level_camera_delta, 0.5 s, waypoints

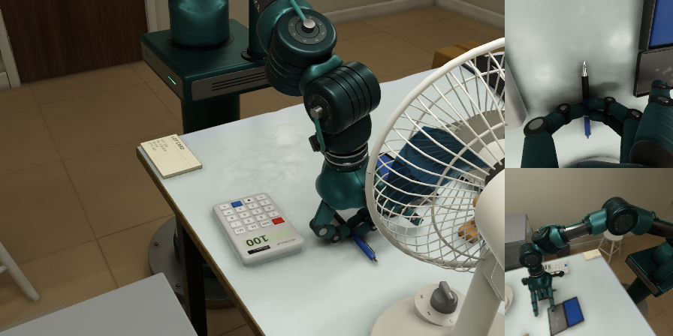R 159 539 605, 18 98 7, 91 -19 38, 3, tips 0 -15 128, 35 95 135, 12 7 131, -12 7 131, -35 95 136. Camera 543, 0 57 82, 100 0 0

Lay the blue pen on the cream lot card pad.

R500467500500500500497t500505497i500497502m500496498r500496498l500495503
